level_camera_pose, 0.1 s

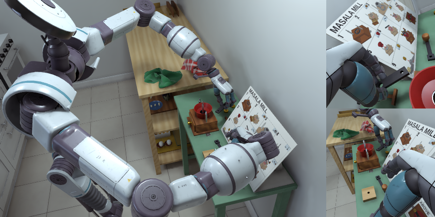R 178 919 826, -53 82 20, 36 0 93, 119, tips 21 -14 152, 30 130 154, 6 130 154. L 233 991 1205, 8 99 -7, -69 11 71, 16, tips 22 -40 153, 33 -77 154, 8 -76 154. Base. Camera 1111, -7 63 77, 99 11 0
R544730457447582520536500593119t500500500i500500500m500500500 L558748551508599493431511571016t500500500i500500500m500500500 B500500500

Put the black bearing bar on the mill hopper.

L556744551508599493424510565002t502477492i498512496m499512495
